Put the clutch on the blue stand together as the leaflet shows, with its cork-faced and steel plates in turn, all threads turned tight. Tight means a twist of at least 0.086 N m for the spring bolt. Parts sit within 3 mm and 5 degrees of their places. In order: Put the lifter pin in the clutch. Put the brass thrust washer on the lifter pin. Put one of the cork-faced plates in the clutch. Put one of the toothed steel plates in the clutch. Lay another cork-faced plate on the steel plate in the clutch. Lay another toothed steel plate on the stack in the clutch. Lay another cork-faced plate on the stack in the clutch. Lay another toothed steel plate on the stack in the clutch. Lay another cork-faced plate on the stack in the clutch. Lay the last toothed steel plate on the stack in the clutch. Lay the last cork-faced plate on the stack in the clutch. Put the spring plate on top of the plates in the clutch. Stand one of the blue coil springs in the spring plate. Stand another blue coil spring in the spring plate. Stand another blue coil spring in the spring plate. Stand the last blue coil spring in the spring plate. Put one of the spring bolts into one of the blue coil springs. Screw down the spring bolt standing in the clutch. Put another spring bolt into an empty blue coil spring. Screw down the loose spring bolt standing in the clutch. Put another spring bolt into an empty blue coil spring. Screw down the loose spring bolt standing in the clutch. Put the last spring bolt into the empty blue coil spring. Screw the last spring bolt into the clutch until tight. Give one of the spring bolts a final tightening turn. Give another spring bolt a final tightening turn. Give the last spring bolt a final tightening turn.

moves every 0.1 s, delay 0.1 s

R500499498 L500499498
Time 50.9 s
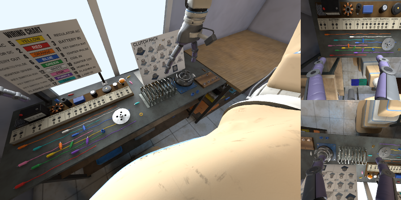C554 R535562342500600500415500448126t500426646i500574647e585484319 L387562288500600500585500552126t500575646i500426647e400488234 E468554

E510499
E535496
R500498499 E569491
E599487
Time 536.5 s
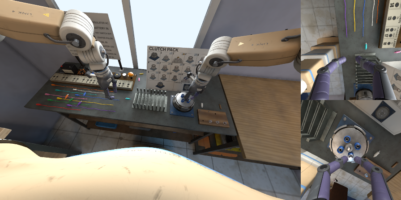C557 R562623332499600500592501540010t500487646i500514646e590523295 L454606330500600500514500599023t500520646i500480647e409515310 E508557

Rt500499500i500495500
Rt500511495i500484493
Rt500522488i500469482
R500499499500504500500t500531481i500459470
R500499499500524500500i500460472
R500498499500546500500
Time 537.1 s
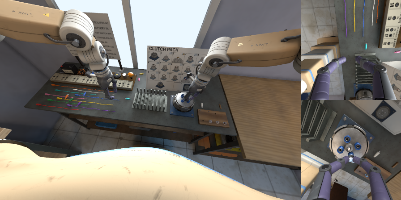C557 R562623332500600500594500534005t500489645i500511646e591524295 L454606330500600500514500599023t500520646i500480647e409515310 E508557

R500498499500557500500t500529482i500460471
R500498499500559500500
R501498499500558500500
R501498499500558500500
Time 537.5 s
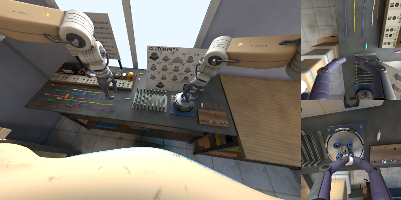C557 R562623332500600500588500453005t500489645i500511646e593529295 L454606330500600500514500599023t500520646i500480647e409515310 E508557

R501498498500559500500
R501498498500560500500e500505501
R501498498500560500500e498499501
R501498498500560500500e498500500
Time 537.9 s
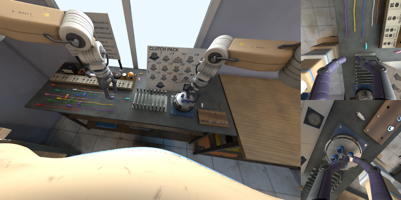C557 R562623332500600500521500402005t500489645i500511646e593531294 L454606330500600500514500599023t500520646i500480647e409515310 E508557

R501498498500559500500e498501500
R501498498500558500500e497498500
R501498498500558500500e498500501
R501498498500559500500e499503501
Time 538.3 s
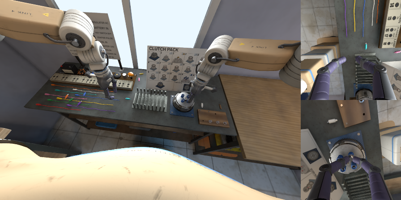C557 R562623333500600500439500421005t500489645i500511646e593531294 L454607330500600500514500599023t500520646i500480647e409515310 E508557

R501498497500560500500e499500500
R500498497500558500500e498499501
R500498497500558500500e498500501
R500498498500559500500e497500501
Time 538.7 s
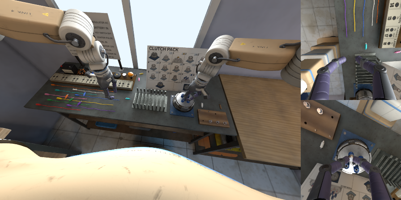C557 R562623332499600500401500487005t500489645i500511646e594531294 L454606329500600500514500599023t500520646i500480647e409515310 E508557

R500498498500559500500
R500498498499559500500e496502501
R500498498499558500500e494496501
R499498498500560500500
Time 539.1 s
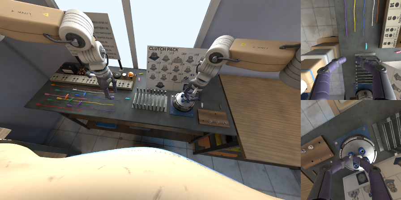C557 R562623333499600500434500576005t500489645i500511646e593531294 L454606330500600500514500599023t500520646i500480647e409515310 E508557

R499498498500559500500e498502502
R500498498499555500500t500522488i500468480
R500498498499535500500t500508497i500488495
R500497498500514500500t500499500i500501500
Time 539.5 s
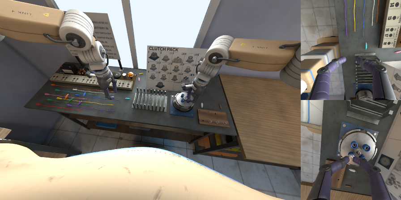C557 R562623332500600500509500600006t500489645i500511646e594532294 L454606330500600500514500599023t500520646i500480647e409515310 E508557

Rt500497500i500503500
R500498499
hold
R500499498500496500500
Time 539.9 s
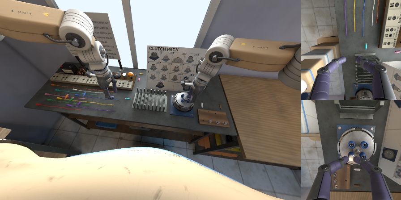C557 R562623333500600500515500599011t500486645i500514646e594532294 L454606330500600500514500599023t500520646i500480647e409515310 E508557

R500497498500477500500e496493502
R501496499500456500500
R500496499501446500500
R500498498501443500500e496487501
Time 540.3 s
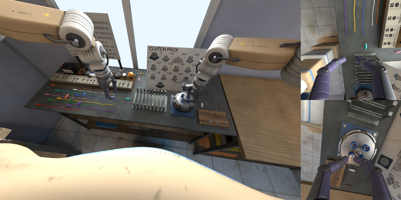C557 R562622333500600500472500596012t500486645i500514646e593529295 L454606330500600500514500599023t500520646i500480647e409515310 E508557

R501499498500443500500
R501499499500444500500
R500499499500444500500t500499500i500501500
R500498498500444500500t500498500
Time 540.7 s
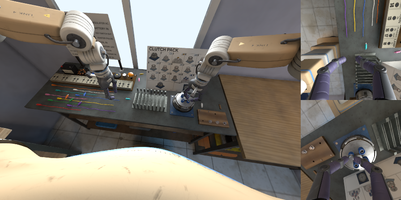C557 R562623333500600500410500543012t500486645i500514646e591525295 L454607330500600500514500599023t500520646i500480647e409515310 E508557

R501498498500444500500t500498501e497495500
R501499498500444500500e499500500
R501499499501443500500e497503501
R500498499501444500500
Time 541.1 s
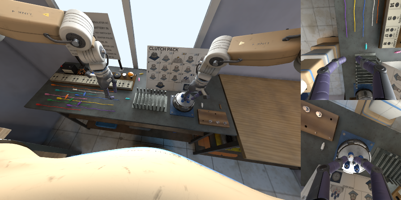C557 R562622332500600500404500471015t500484646i500515646e591522295 L454606330500600500514500599023t500520646i500480647e409515310 E508557

R500498498500443500500e497501501
R500499498500444500500e498505501
R501499499500444500500
R501498499501443500500e497501501
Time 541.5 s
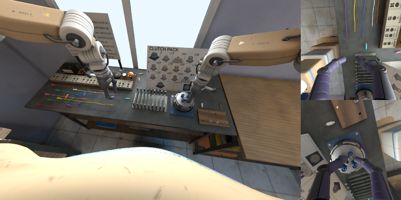C557 R562622332500600500467499406015t500484646i500515646e590522295 L454606330500600500514500599023t500520646i500480647e409515310 E508557

R500498498501444500500e501503500
R501499498501444500500e501504500
R501499498500443500500e498503501
R500498499500447500500e498501501
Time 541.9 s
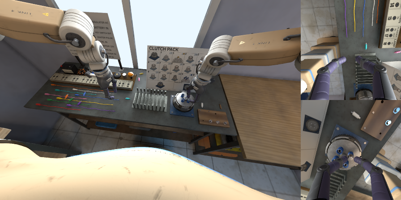C557 R562621332500600500547500412015t500484646i500515646e591522295 L454606330500600500514500599023t500520646i500480647e409515310 E508557

R500499499500466500500
R500499498500487500500
hold
hold
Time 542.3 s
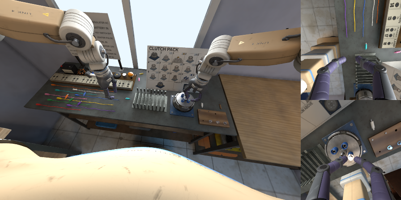C557 R562622332500600500579500438015t500484646i500515646e590522295 L454606330500600500514500599023t500520646i500480647e409515310 E508557

R500501499501499500500
R500503499501497500500t500506500i500496501
hold
R501499498500499500500t500506499i500496500
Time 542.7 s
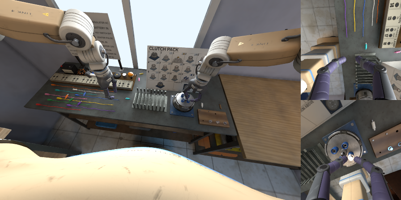C557 R562623332500600500580500440011t500486646i500514647e590523295 L454606330500600500514500599023t500520646i500480647e409515310 E508557

Rt500502499i500498499
Rt500513494i500481491
Rt500524487i500467480
R501499499500504500500t500531480i500459470
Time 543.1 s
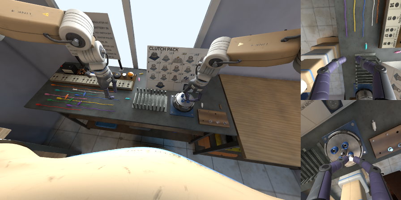C557 R562623332500600500581500441006t500488646i500511646e590523295 L454606330500600500514500599023t500520646i500480647e409515310 E508557

R500499499500523500500t500530481i500460472
R500498499500543500500t500530481
R501498498500553500500i500459471
R501498498500555500500
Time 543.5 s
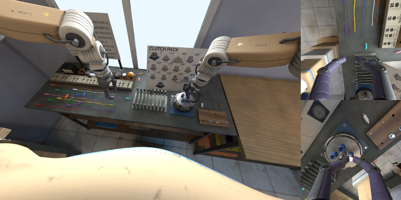C557 R562623332500600500548500412005t500489645i500511646e591525295 L454606330500600500514500599023t500520646i500480647e409515310 E508557

R501498498500554500500
R501498498501555500500
R501498498501555500500
R501498498500555501500e500503500
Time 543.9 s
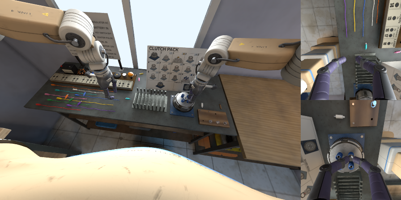C557 R562623332500600500460500408005t500489645i500511646e594531294 L454606329500600500514500599023t500520646i500480647e409515310 E508557

R500498497500556501500e498498501
R500498497500555500500
R500498497500554500500e498501501
R500498497500555500500e498501501
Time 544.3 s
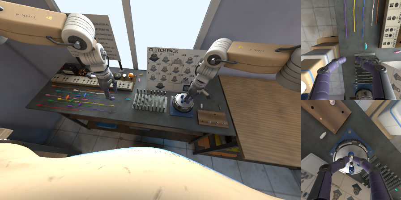C557 R562625332499600500406500467005t500489645i500511646e594533294 L454608329500600500514500599023t500520646i500480647e409516310 E508557

R500498497499555500500e496499502
R500498497499555500500e495498502
R499498497500556500500
R499498497500556500500e497500501
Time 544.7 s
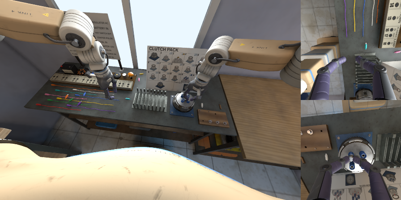C557 R562624332500600500407500536005t500489645i500511646e594531294 L454607329500600500514500599023t500520646i500480647e409515310 E508557

R499498497500556500500
R499498498499555500500e495500502
R499498498499555501500e496499501
R499498498500551500500e496499502
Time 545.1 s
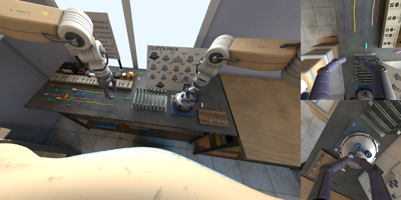C557 R562623332500600500473500596005t500490645i500511646e594531294 L454606329500600500514500599023t500520646i500480647e409515310 E508557

R499498498500533500500
R499498498500512500500
hold
hold
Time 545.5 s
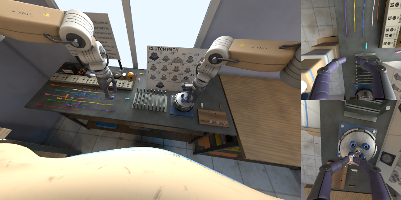C557 R562623332500600501502499600005t500489645i500511646e594531294 L454606330500600500514500599023t500520646i500480647e409515310 E508557

Rt500523487i500467480
R499496498t500508497i500488495
R500486497t500499500i500501500
R502478496500497500500t500497500i500503500e503483499
R509483492500481500500t500494500i500505500e507480496
R514497489500464500500t500493501i500506501e511487495
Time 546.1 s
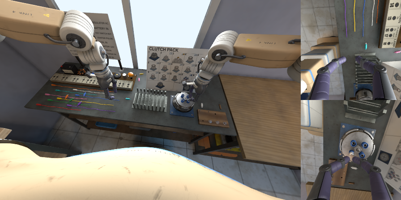C557 R564618331500600501490499599010t500487645i500513646e596526293 L454606330500600500514500599023t500520646i500480647e409515310 E508557

R519507486499454500500i500504500e515497494
R522509485500448500500
R522511483500447500500t500498500
R521510483500447500500t500499500i500501500
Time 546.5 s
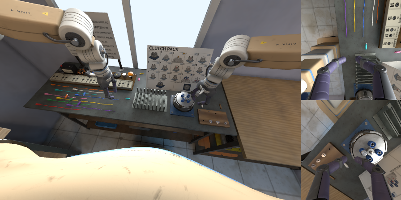C557 R572621325499600501427499568018t500482646i500517646e604523290 L454606330500600500514500599023t500520646i500480647e409515310 E508557

R522511483500446500500
R521510483500448500500
R521511483500448499500e518506491
R521511483500447499500e519513490
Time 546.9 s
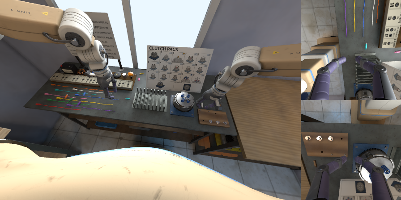C557 R581627319500600500400500496019t500482646i500518646e612524286 L454606330500600500514500599023t500520646i500480647e409515310 E508557

R522511483500446500500e520510488
R522511483500447500500e517510488
R520510484501449500500e519512486
R519510485501450500500e519517485
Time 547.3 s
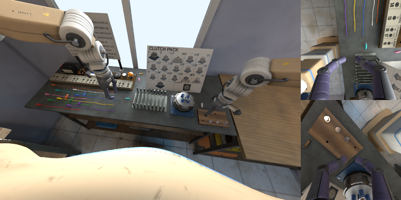C557 R590632312499600500431500428019t500482646i500518646e620529280 L454606330500600500514500599023t500520646i500480647e409515310 E508557

R517508487500456500500e514513488
R515507488500465499500
R510505491501474499500
R506502494501482500500e505505495
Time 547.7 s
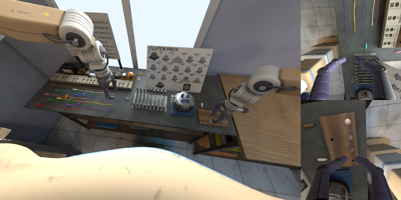C557 R596635308500600500478500402019t500482646i500518646e625532275 L454606330500600500514500599023t500520646i500480647e408515310 E508557

R503500496500491500500e503507497
R501499498
hold
hold
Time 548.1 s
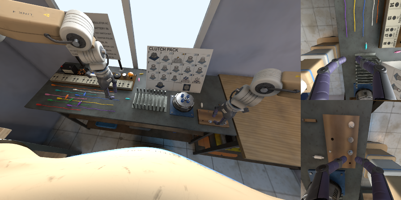C557 R597636307500600500486500401019t500482646i500518646e627534274 L454607330500600500514500599023t500520646i500480647e409515310 E508557

hold
hold
hold
R498498500
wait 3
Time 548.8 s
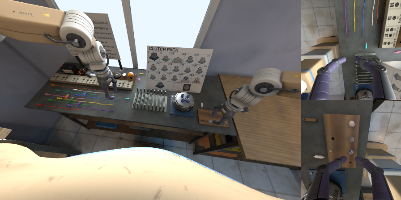C557 R597636307500600500486500401019t500482646i500518646e626534274 L454607330500600500514500599023t500520646i500480647e409515310 E508557

R500509499
R500520499
R500523499
R499518499t500505500i500496500
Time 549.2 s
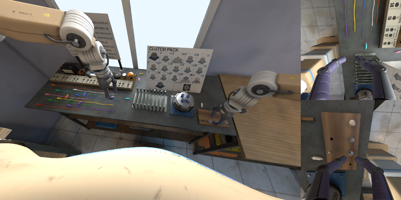C557 R597642307500600500486500401019t500482646i500518646e625538275 L454606330500600500514500599023t500520646i500480647e409515310 E508557

R499510499
R500503499t500505500
Rt500505500i500496500
Rt500505500i500496500
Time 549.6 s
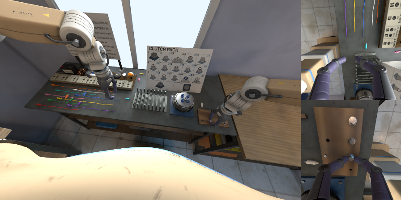C557 R597646307500600500486500401011t500487646i500514646e624540276 L454606330500600500514500599023t500520646i500480647e409515310 E508557

Rt500501500i500500501
Rt500504498i500493497
Rt500509495i500486493
Rt500513494i500481491
R499495499
